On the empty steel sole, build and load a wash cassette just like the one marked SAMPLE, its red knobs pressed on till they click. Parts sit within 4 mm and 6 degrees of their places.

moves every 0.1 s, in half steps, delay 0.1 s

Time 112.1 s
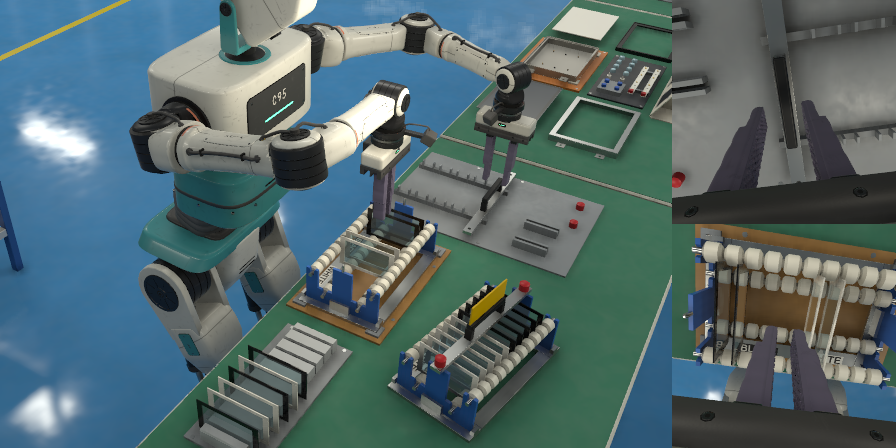C536 R527742584501600500448501414015e484670519 L603760650500600500414500551037e554693708

R445502409
R445502409
R445502409e417502436
R445502409e411502441
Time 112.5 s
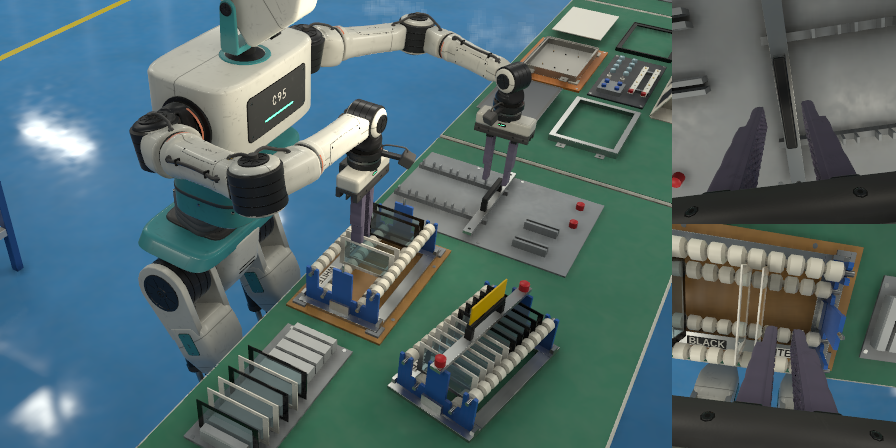C536 R516742567501600501448501414015e471671506 L603760650500600500414500551037e554693708

R445502409e408508448
R445504409e406514456
R445508409e400516462
R446512411
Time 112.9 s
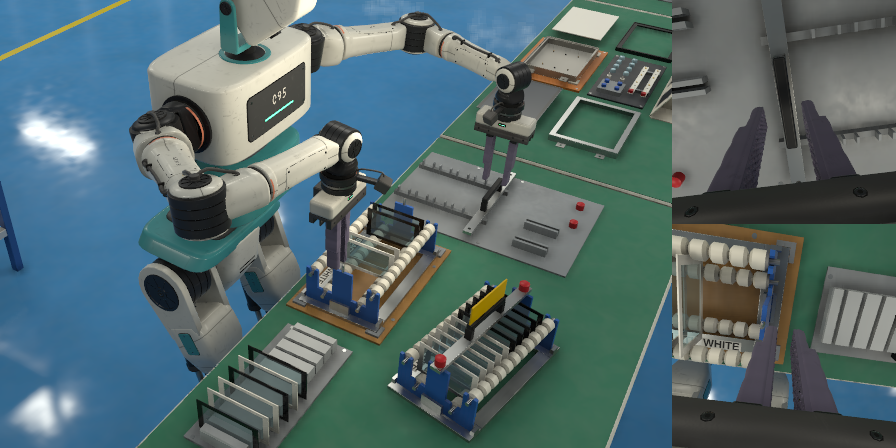C536 R503743544501600501449501414015e444674492 L603760650500600500414500551037e554693708

R446514411
R446516411
R446518411
R446522411
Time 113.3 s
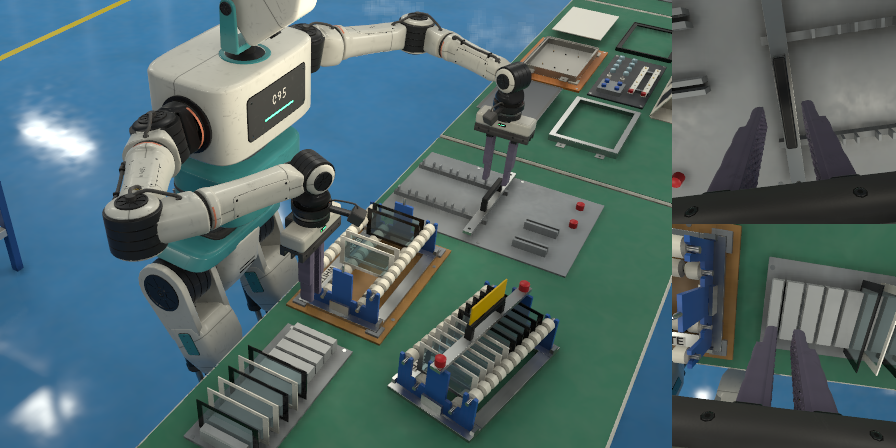C536 R491746524501600501449501414015e421680489 L603760650500600500414500551037e554693708

R448526414
R457534428
R467540445
R482532471
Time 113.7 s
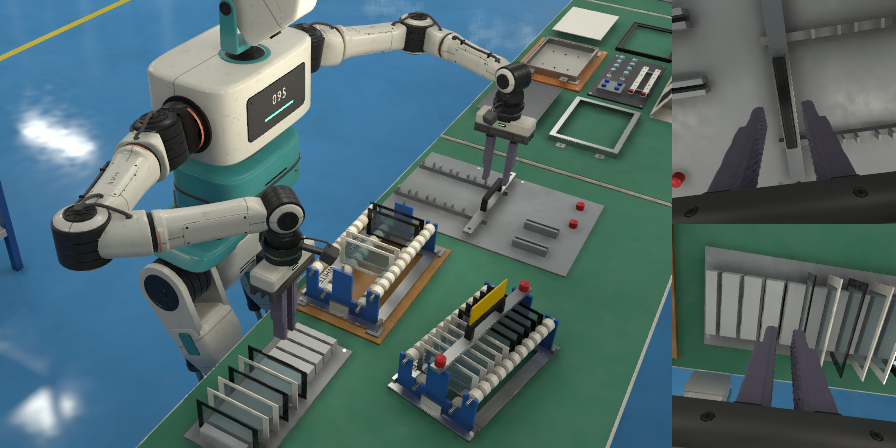C536 R480753507500600501449501414015e406684491 L603760650500600500414500551037e554693708

R494520490
R501510497
hold
hold
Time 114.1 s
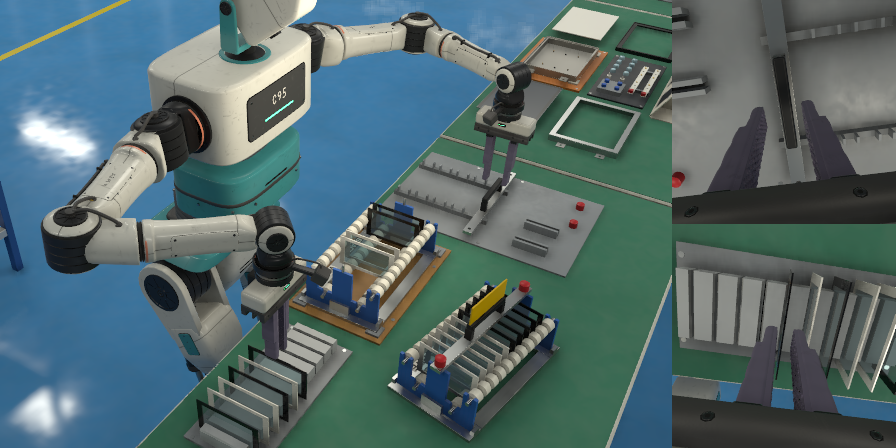C536 R479757504500600500449500414015e405685491 L603760650500600500414500551037e554693708

hold
R498516501
R498534501
R500540500
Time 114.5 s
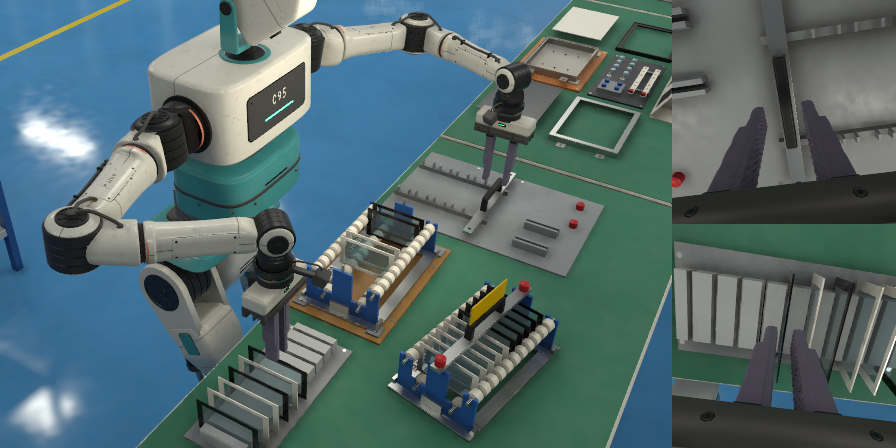C536 R479761505500600500448500414015e405686491 L603760650500600500414500551037e554693708

R501536502
R498526501
R498516501e502496499 Le502500499
hold
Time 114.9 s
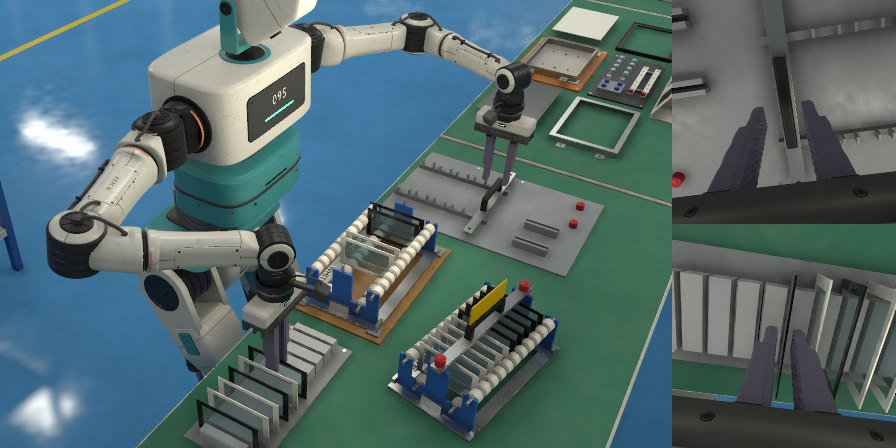C536 R479767505500600500448500414015e406687491 L603760650500600500414500551037e554693708

R502500499
hold
R500500500500500500485
hold
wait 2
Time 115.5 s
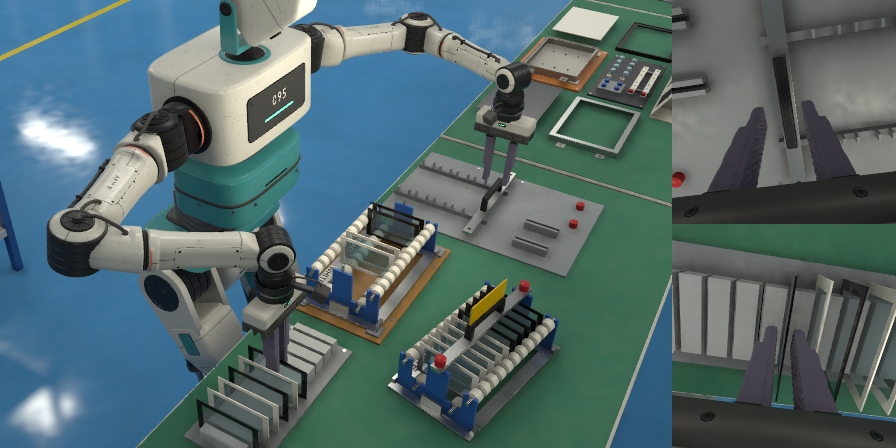C536 R479767505500600500448500414010e406686491 L603760650500600500414500551037e554693708

hold
hold
hold
hold
R500474500
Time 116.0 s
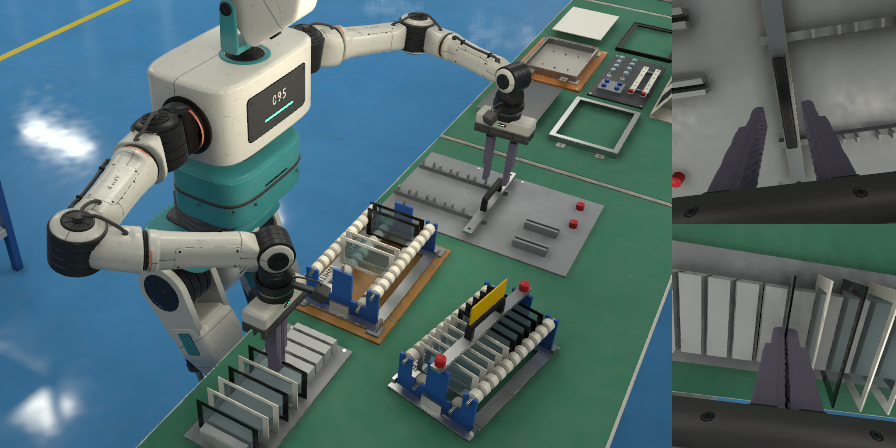C536 R479767505500600500448500414001e406686491 L603760650500600500414500551037e554693708

R500444500
R501418502
R503404505
R510402517
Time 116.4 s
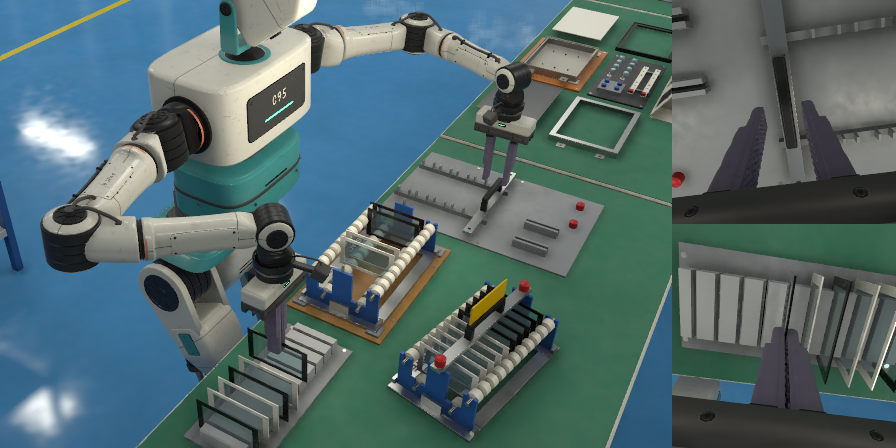C536 R479750505500600500448500414001e405684491 L603760650500600500414500551037e554693708

R520408533
R531422551e550460493
R539436565e567458495
R545454575e578462498
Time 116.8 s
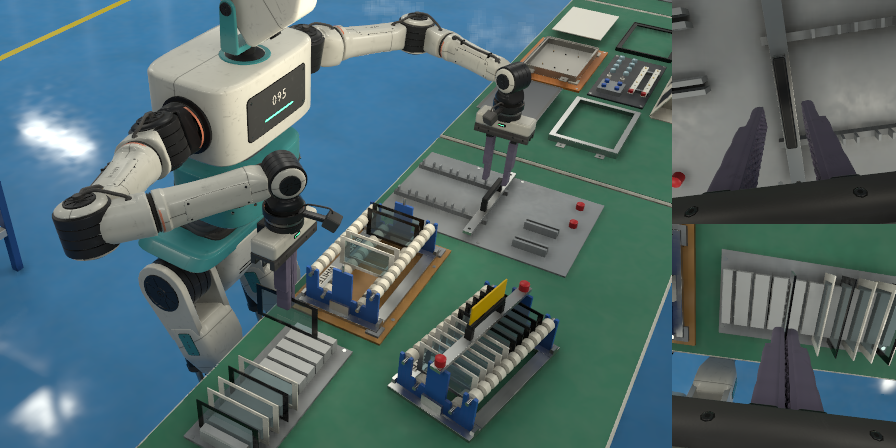C536 R485732516500600500448500414001e416676490 L603760650500600500414500551037e554693708

R549472582
R553486587
R554494589
R554498589
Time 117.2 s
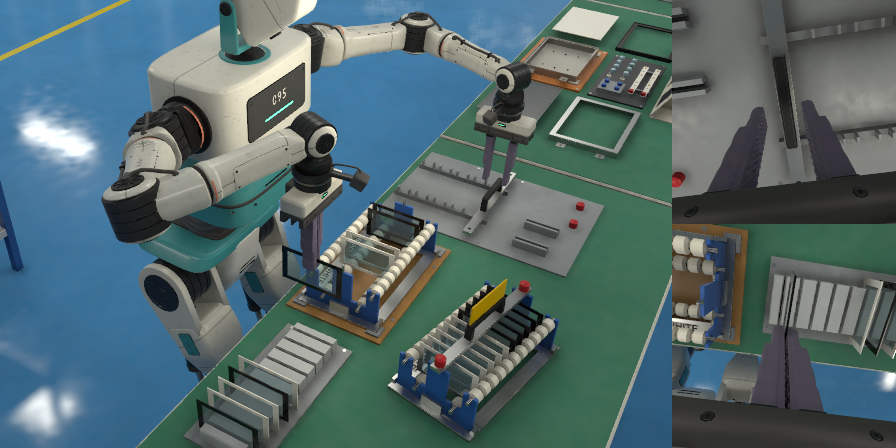C536 R495728532500600499448499414001e431670491 L603760650500600500414500551037e554693708

R554500589e592474529
R553500587e590474537
R553500587e589480542
R554500589e585482549
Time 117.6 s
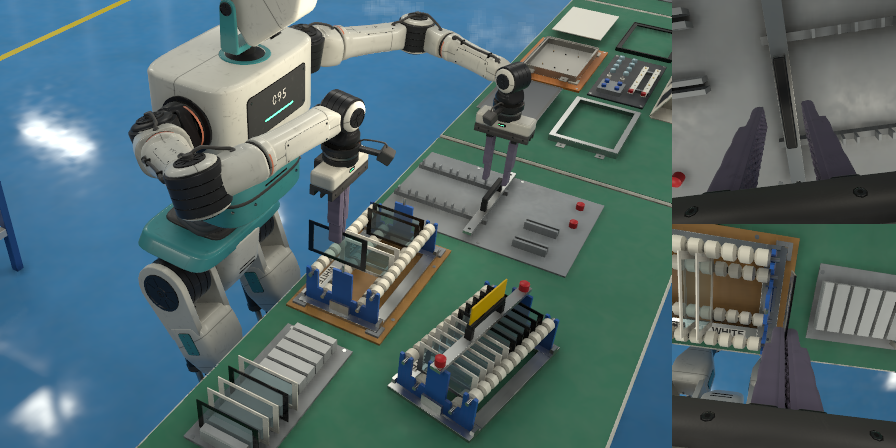C536 R509728554499600499448499414001e458664500 L603760650500600500414500551037e554693708

R553500587
R553500587
R553500587
R553504587
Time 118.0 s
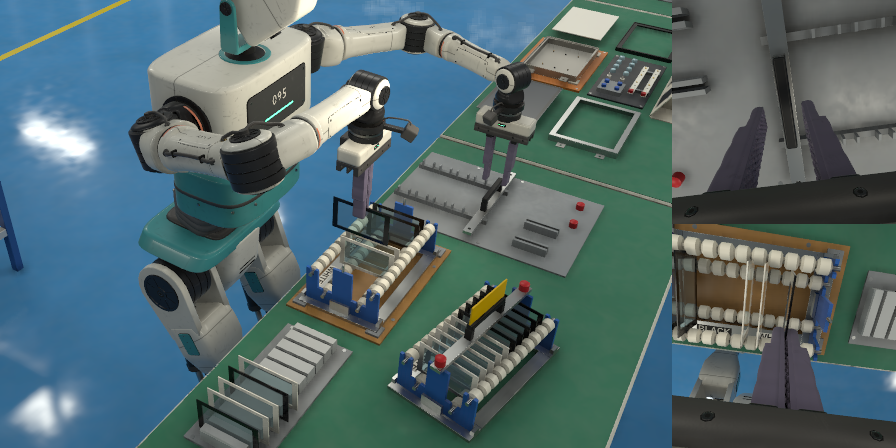C536 R520728574499600500448499414001e476661514 L603760650500600500414500551037e554693708

R553508587
R552518586e557502575
R549528578e549506573
R536540556
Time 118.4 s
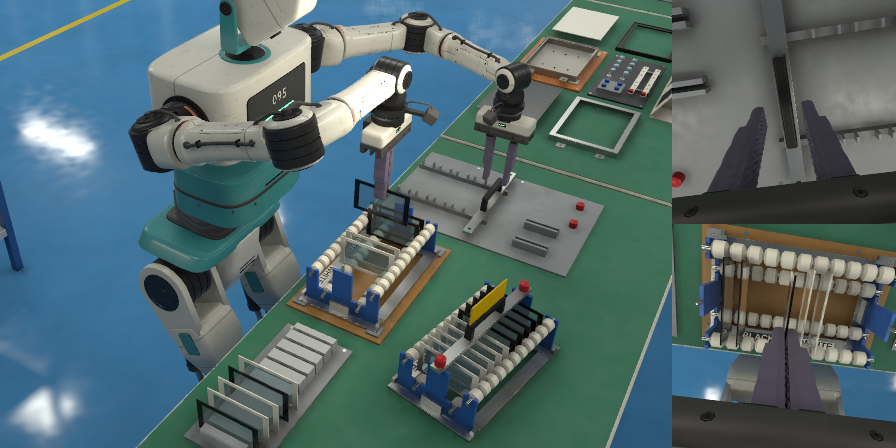C536 R531732593499600500448499414001e489662531 L603760650500600500414500551037e554692708

R521546532
R510536513
R502522503
hold
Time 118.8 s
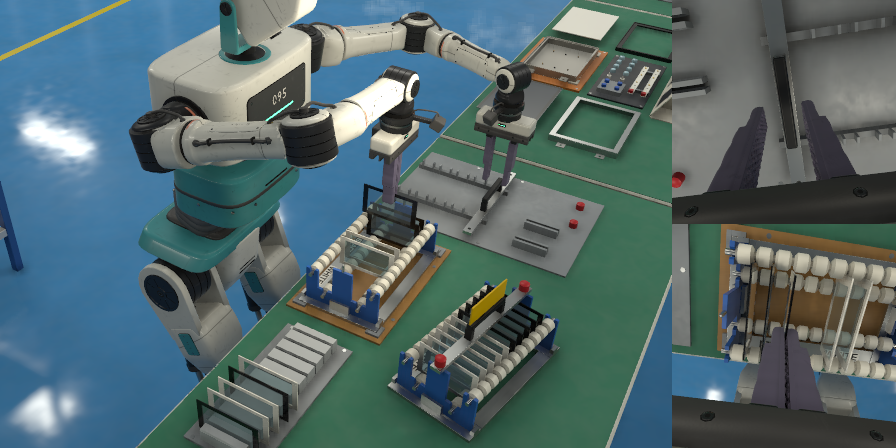C536 R534740597500600500448500414001e493666535 L603760650500600500414500551037e554692708

R501502497
hold
hold
R500518500
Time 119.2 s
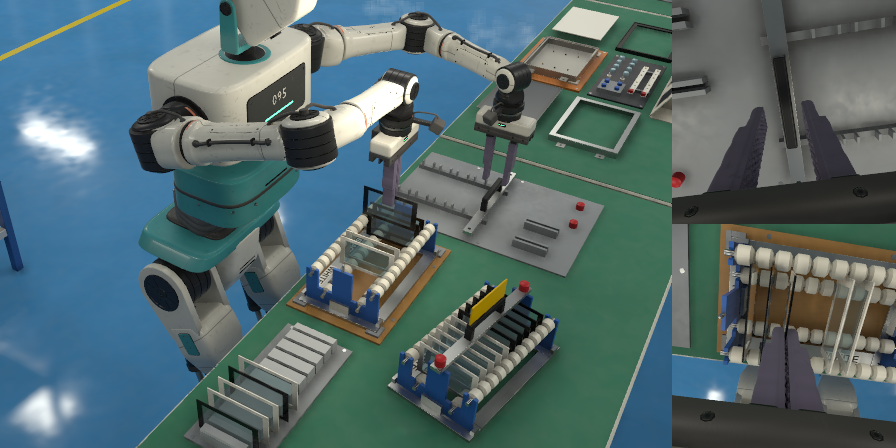C536 R534740597500600500448500414001e493666535 L603760650500600500414500551037e554692708

R500538500
R500552500
R500558500
R500552500
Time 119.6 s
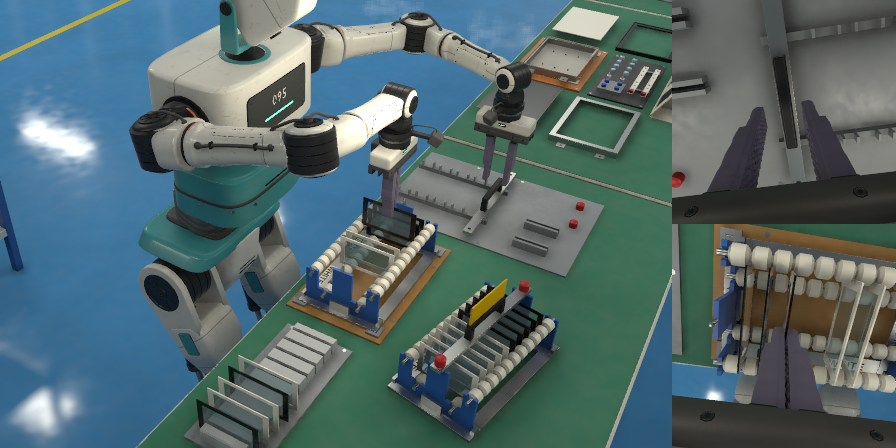C536 R534751597500600500448500414001e494672535 L603760650500600500414500551037e554693708

R500542500
R500528500
R500518500
R500508500
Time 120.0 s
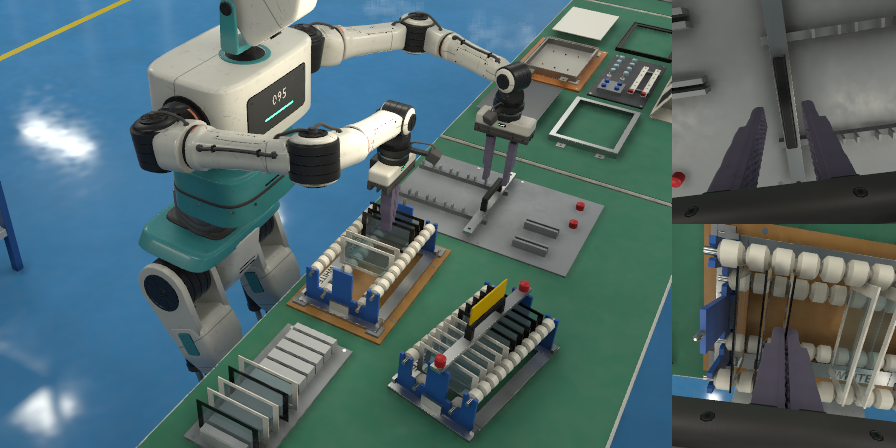C536 R534758597500600500448500414001e495675535 L603760650500600500414500551037e554692708

hold
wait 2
R500502500500500500514
hold
hold
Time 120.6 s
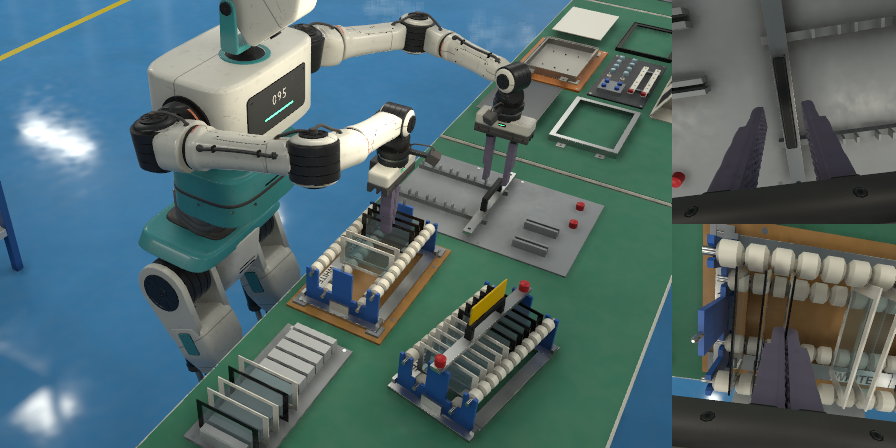C536 R534758597500600500448500414011e495675535 L603760650500600500414500551037e554692708

hold
hold
hold
hold
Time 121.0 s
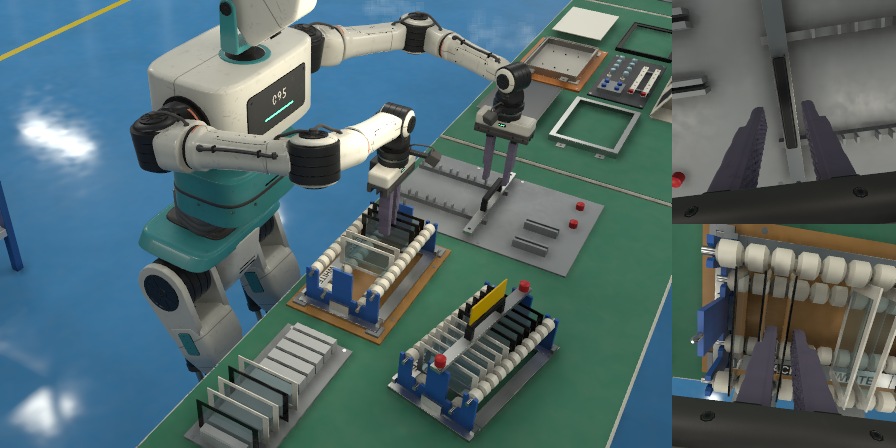C536 R534758597500600500448500414015e495676535 L603760650500600500414500551037e554693708

hold
R500472500
R499444498
R494434487
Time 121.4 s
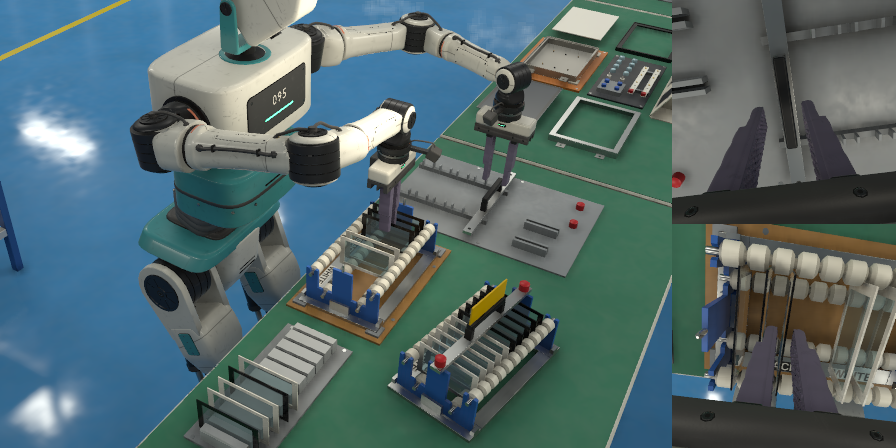C536 R534752597500600500448500414015e494673534 L603760650500600500414500551037e554692708

R485440474
R469458449
R457478425
R448490414e441488421
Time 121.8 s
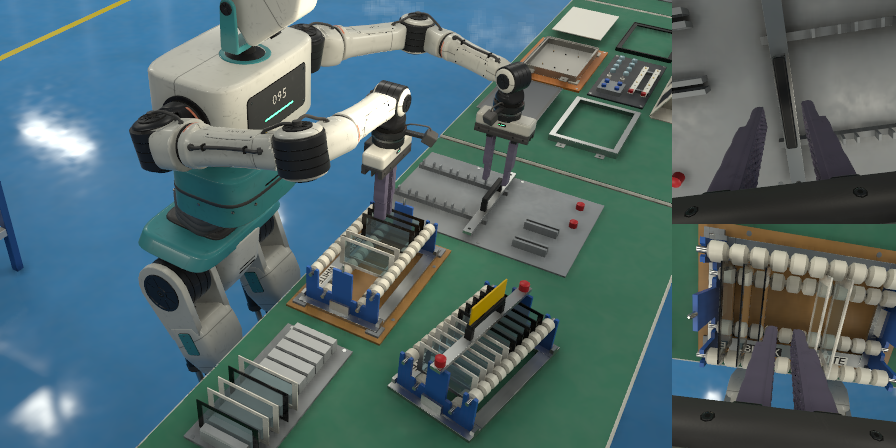C536 R529743588500600500449500414015e489668528 L603760650500600500414500551037e554693708

R445496409e433490424
R445500409
R445502409
R444502407
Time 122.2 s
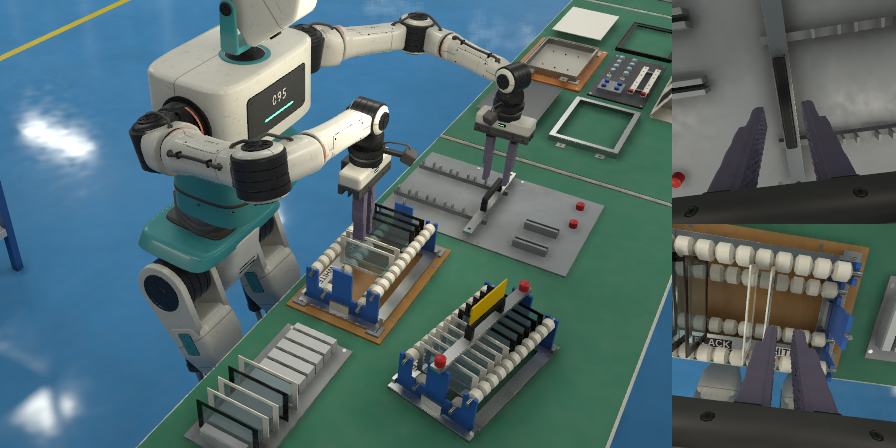C536 R517742569501600500449501414015e475666511 L603760650500600500414500551037e554693708

R446502406
R447502408e405508447
R445504409e404508457
R445508409
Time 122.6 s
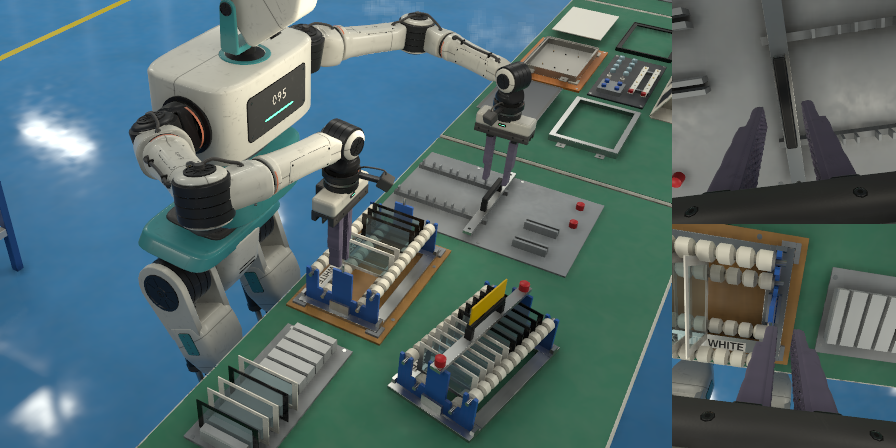C536 R504743546501600501449501414015e449670494 L603760650500600500414500551037e554692708

R445512409
R445514409
R445514409
R445514409
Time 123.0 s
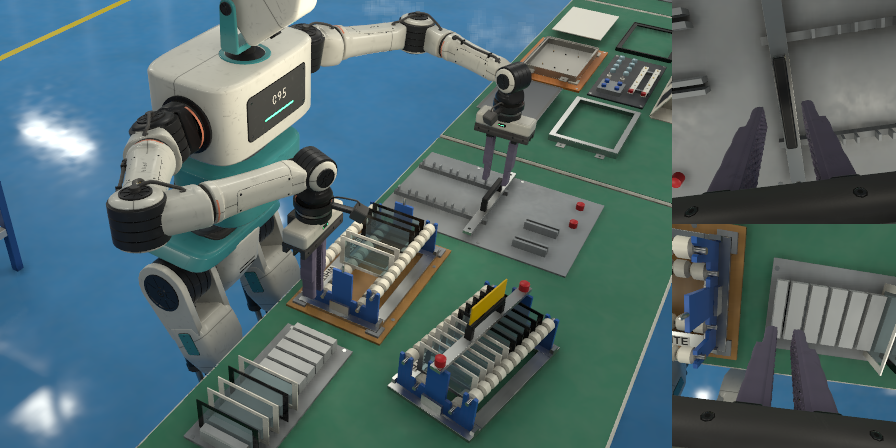C536 R492746526500600501449501414015e425676489 L603760650500600500414500551037e554692708

R446514411
R446518411
R448522414
R456532426
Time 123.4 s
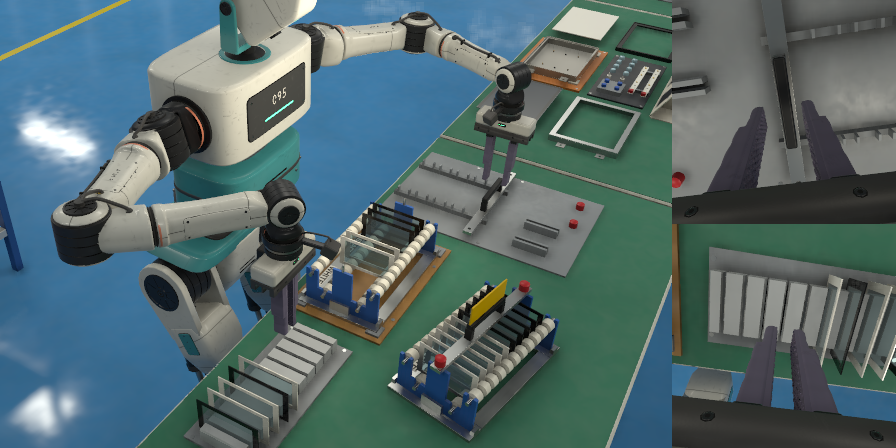C536 R480750506500600501449501414015e406682491 L603760650500600500414500551037e554692708

R466538443
R481532469
R494522490
R499510498
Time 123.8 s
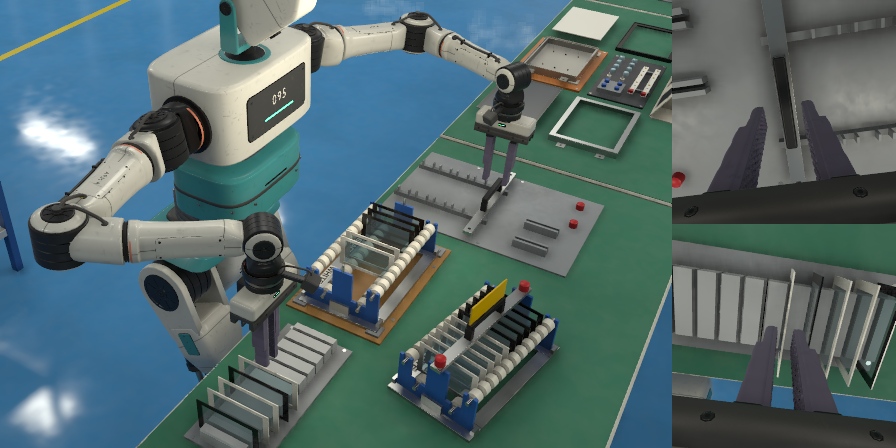C536 R475756498500600500449500414015e400685492 L603760650500600500414500551037e554692708

hold
hold
R503518501
R503534501
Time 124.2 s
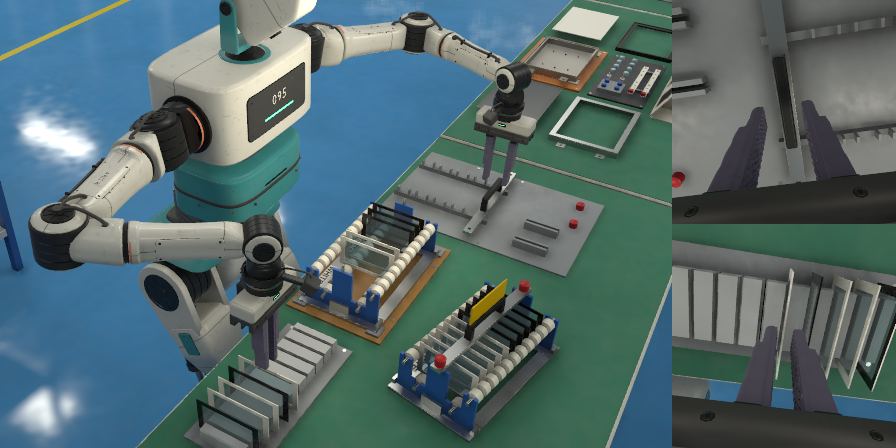C536 R475758498500600500449500414015e401685492 L603760650500600500414500551037e554692708

R500540500
R499536498e503500501
R500526500e503496501
R500516500
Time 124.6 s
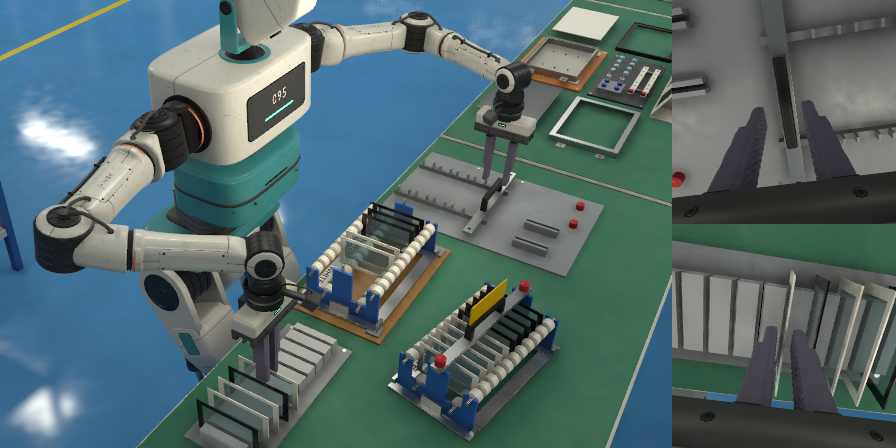C536 R475765498500600500448500414015e401686492 L603760650500600500414500551037e554692708

hold
hold
R500500500500500500485
hold
hold
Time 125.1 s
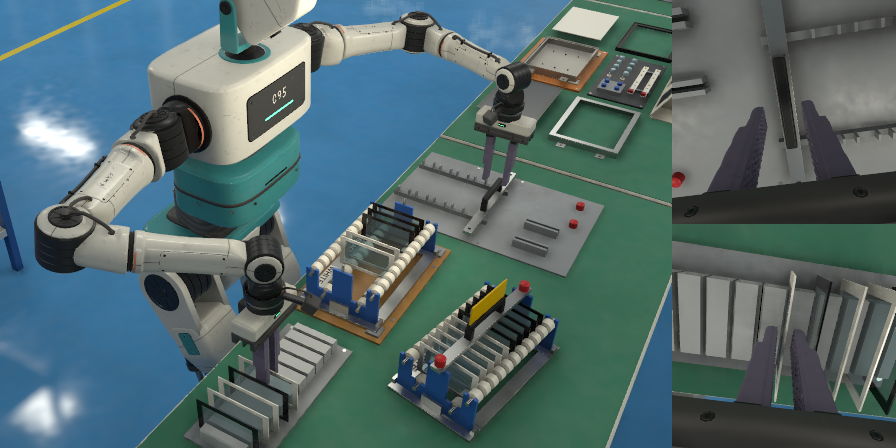C536 R475767498500600500448500414015e402686492 L603760650500600500414500551037e554692708

hold
hold
hold
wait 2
R500472500
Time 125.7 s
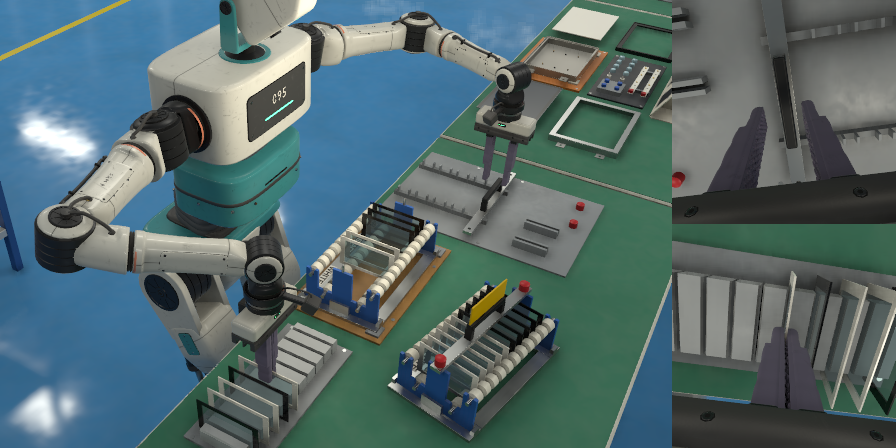C536 R475767498500600500448500414001e402686492 L603760650500600500414500551037e554692708

R501442502
R502418503
R503404505
R510402517
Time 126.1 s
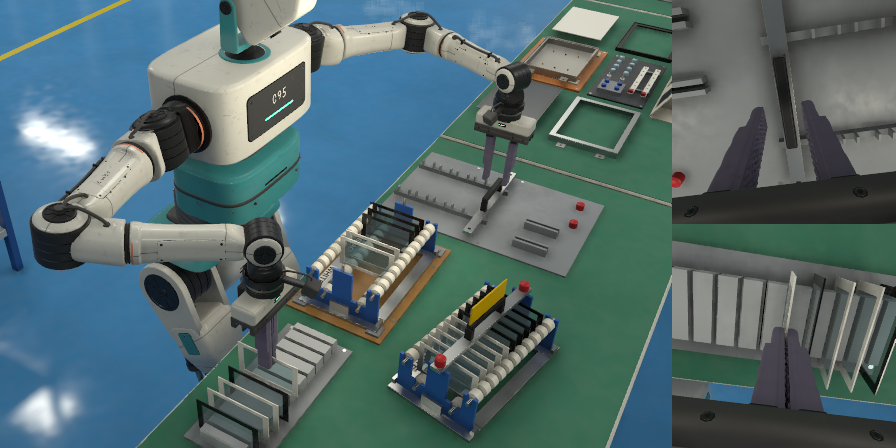C536 R475753499500600500448500414001e401683492 L603760650500600500414500551037e554692708

R520408533
R531422551e546464491
R540438567e560458492
R546456577e570460493
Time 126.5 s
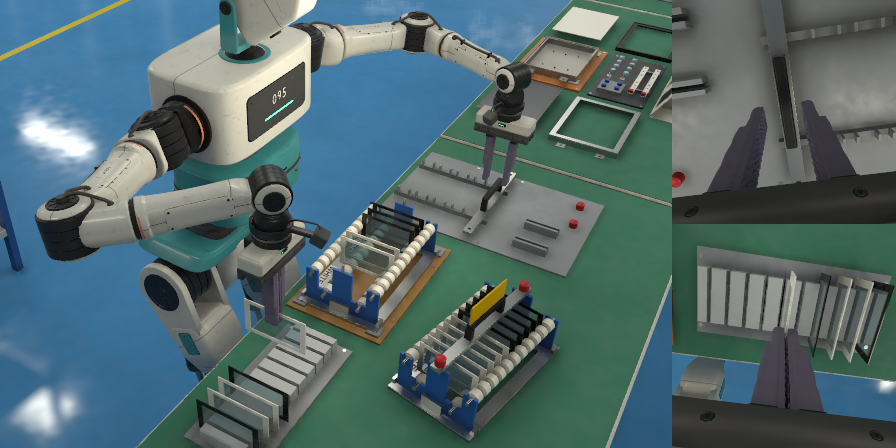C536 R479736505500600500448500414001e406678491 L603760650500600500414500551037e554692708

R551472584e580462496
R553486587e585464502
R554494589e589468507
R555498588e590470514
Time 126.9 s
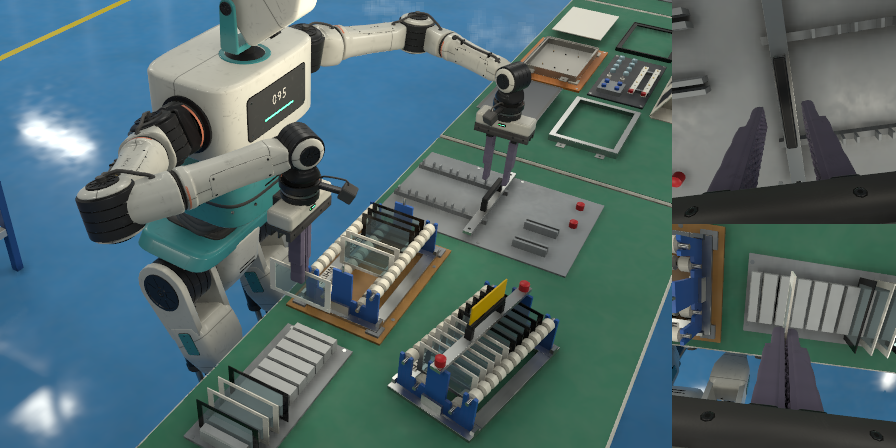C536 R492728526499600499448499414001e429668491 L603760650500600500414500551037e554693708

R555500588e591472520
R554500589e592472529
R554500589
R555502588
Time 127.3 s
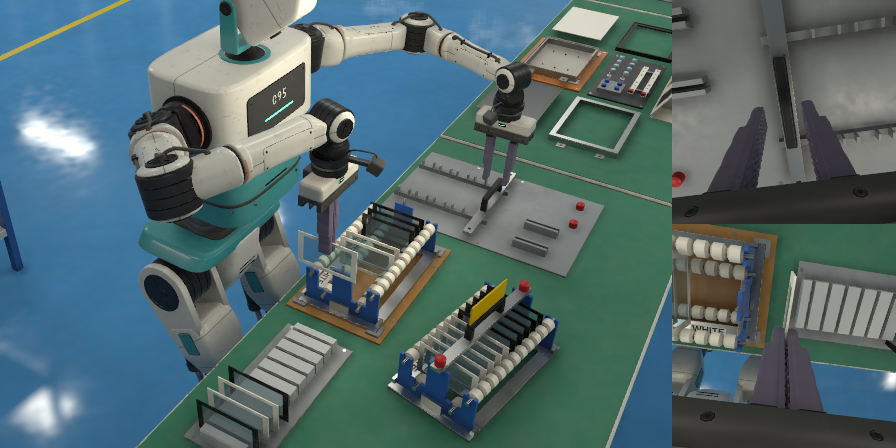C536 R504728546499600499448499414001e451661498 L603760650500600500414500551037e554692708

R554506589
R552516586
R546528577e572498550
R535542554
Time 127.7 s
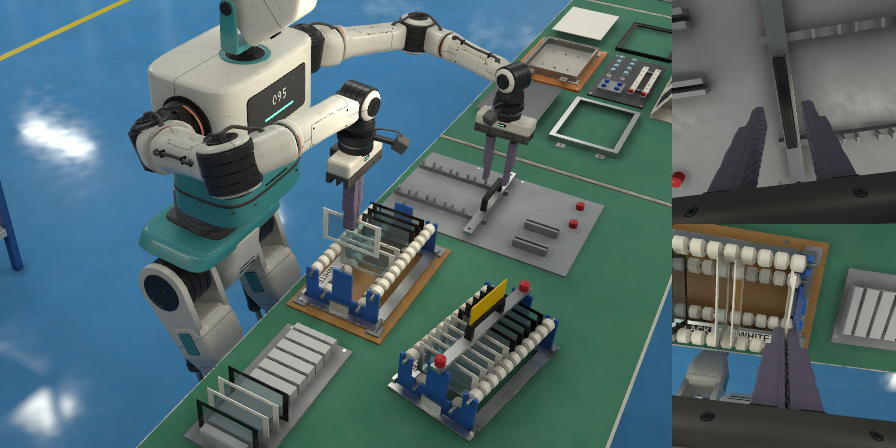C536 R515731565499600499448499414001e470660509 L603760650500600500414500551037e554692708

R520548530
R510538513
R504524502
hold
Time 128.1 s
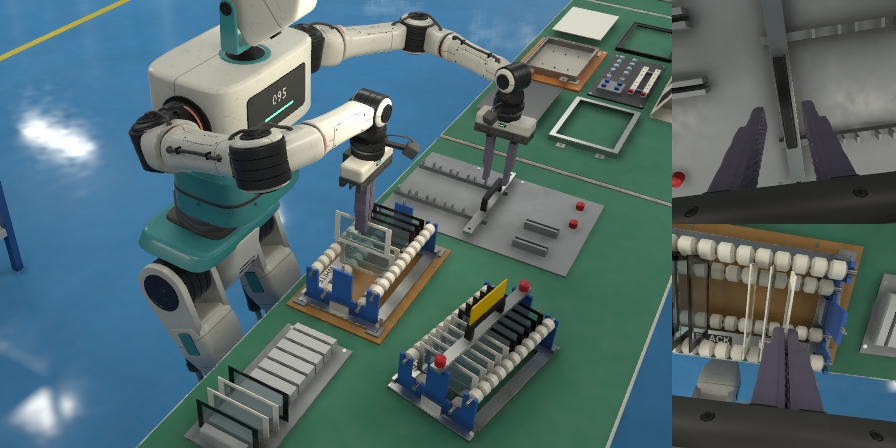C536 R519740571499600500448499414001e475663512 L603760650500600500414500551037e554692708

R499502498
hold
hold
R500518500
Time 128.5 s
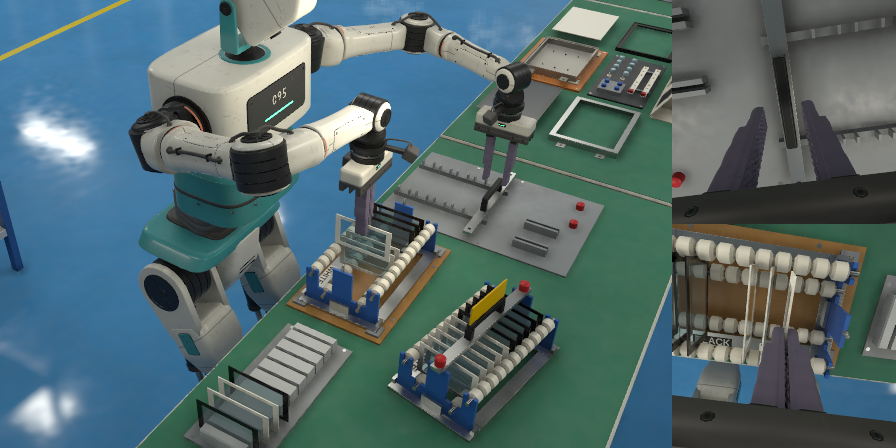C536 R519740571500600500448500414001e475664512 L603760650500600500414500551037e554692708

R499538498
R499552498
R500556500
R500552500
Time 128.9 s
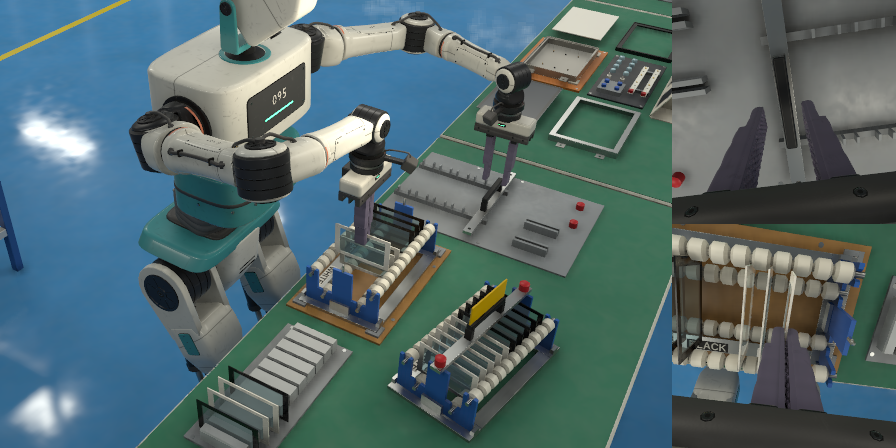C536 R519748571500600500448500414001e476667511 L603760650500600500414500551037e554692708

R500542500e504512500
R500530500e503506501
R500518500e503508501
R500508500
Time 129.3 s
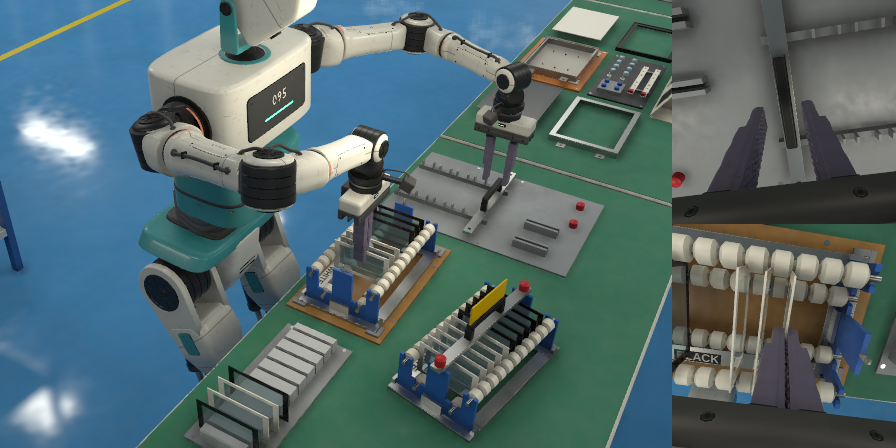C536 R519758571500600500448500414001e477672511 L603760650500600500414500551037e554693708

hold
hold
R500500500500500500514
hold
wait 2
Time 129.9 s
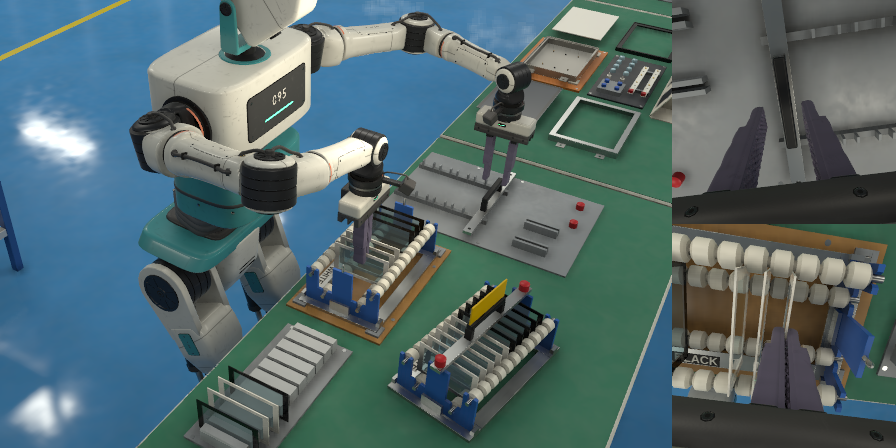C536 R519758571500600500448500414001e477672511 L603760650500600500414500551037e554693708

hold
hold
hold
hold
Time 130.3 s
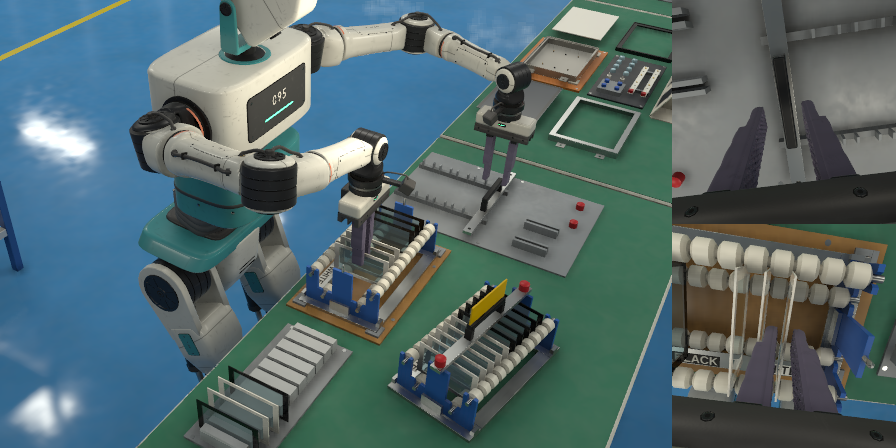C536 R519758571500600500448500414015e477672511 L603760650500600500414500551037e554693708

R500472500
R499444498
R494436490
R485442474
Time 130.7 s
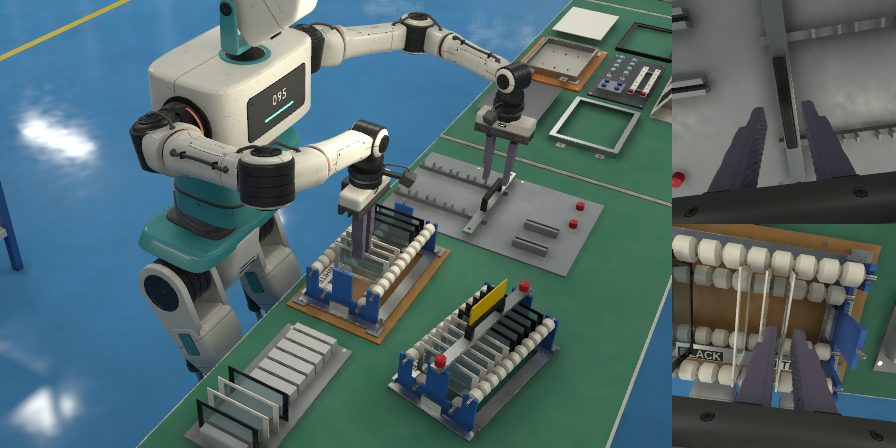C536 R519750570500600500448500414015e475667510 L603760650500600500414500551037e554693708

R469458449
R455476425
R447490413e410500444
R445498409e404506448
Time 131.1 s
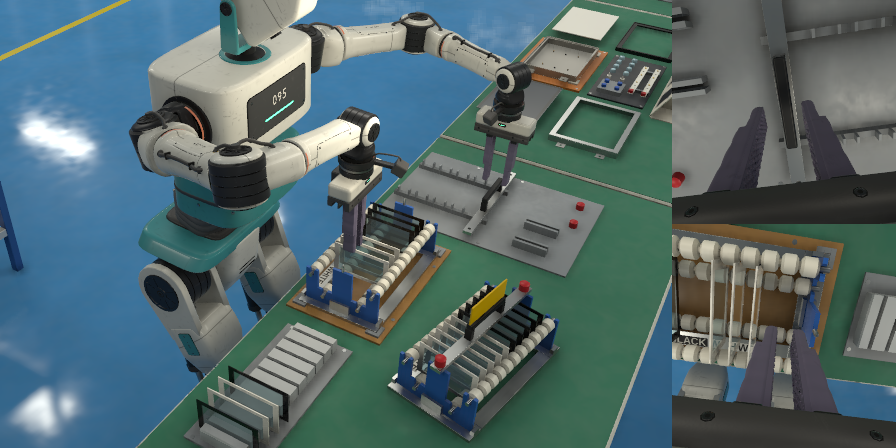C536 R511742558500600500448500414015e459666500 L603760650500600500414500551037e554693708

R445504409e399514453
R445510409e400522462
R444512407e398524470
R444512407
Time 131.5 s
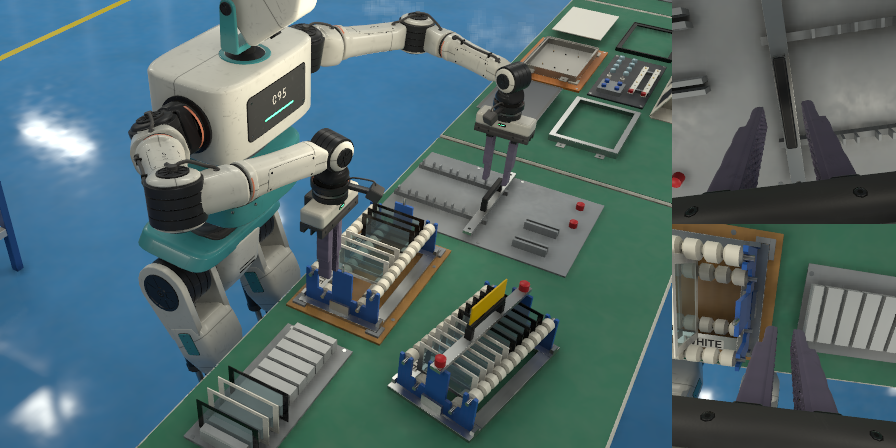C536 R499744537500600501449501414015e436670491 L603760650500600500414500551037e554693708

R445512409
R445514409
R445512409
R445512409
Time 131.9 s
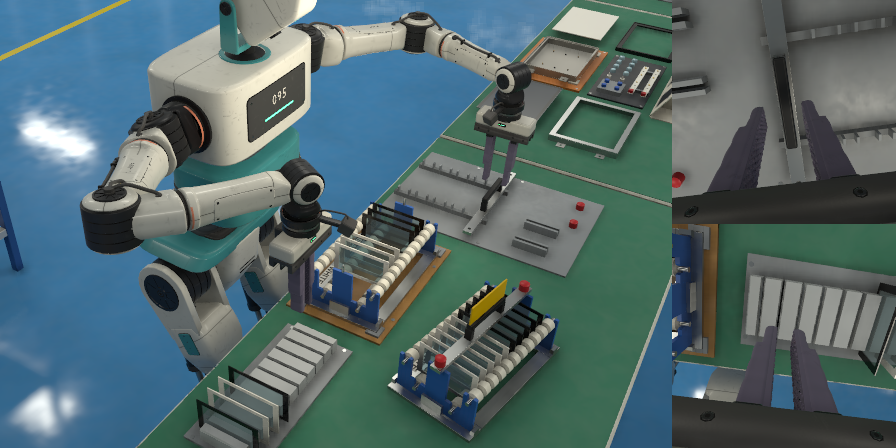C536 R487746517500600501449501414015e414678490 L603760650500600500414500551037e554692708

R445516409
R449522412
R455530425
R465538442
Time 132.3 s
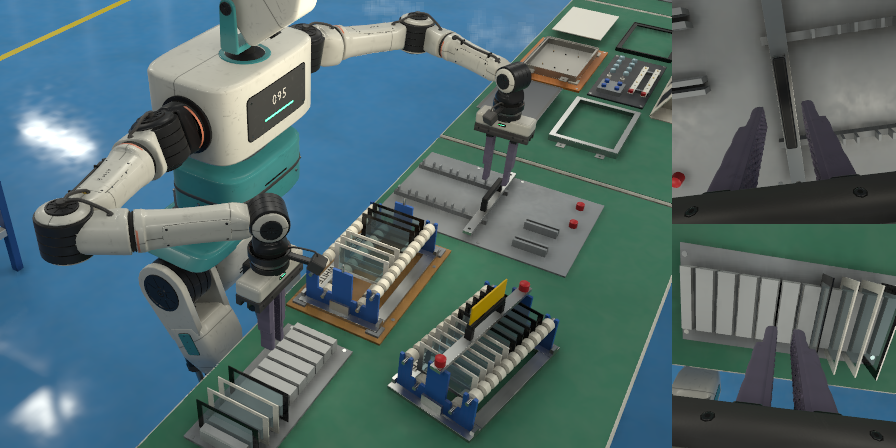C536 R475751498500600501448501414015e399684493 L603760650500600500414500551037e554692708

R481532469
R494522490
R499510498
hold
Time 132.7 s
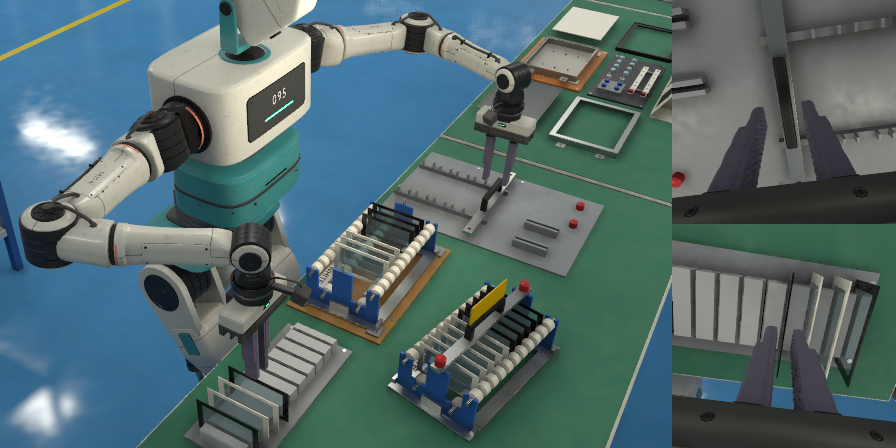C536 R471757492500600500449500414015e396685494 L603760650500600500414500551037e554692708

hold
R503516501
R501534502
R500540500
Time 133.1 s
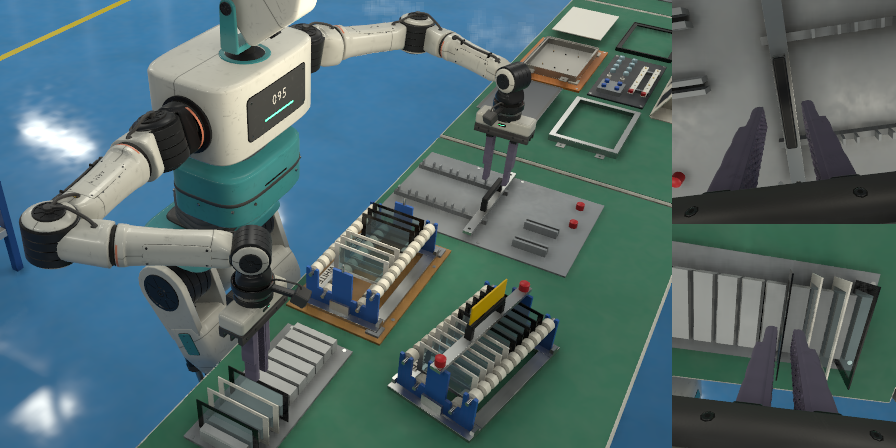C536 R471759492500600500449500414015e397686494 L603760650500600500414500551037e554692708

R500538500
R500528500
R500516500
hold
